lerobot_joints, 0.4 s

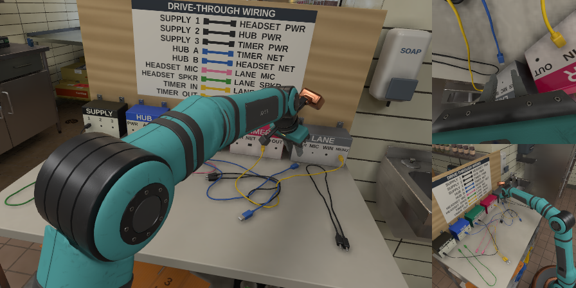R joints 40 18 79 -12 50 23, 729 -605 75, 30 -47 -83, 84 54 1, 30. Base. Camera -28 -227 490, 88 -14 -46, -12 -99 6
{"j1.pos": 39.8, "j2.pos": 18.1, "j3.pos": 79.2, "j4.pos": -12.3, "j5.pos": 50.4, "j6.pos": 22.9, "grip.pos": 28, "forward.pos": 0.0, "left.pos": 0.0, "turn_left.pos": 0.0}

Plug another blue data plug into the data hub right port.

{"j1.pos": 39.8, "j2.pos": 18.9, "j3.pos": 79.5, "j4.pos": -13.9, "j5.pos": 49.3, "j6.pos": 25.2, "grip.pos": 28, "forward.pos": 0.1, "left.pos": 0.0, "turn_left.pos": 0.0}
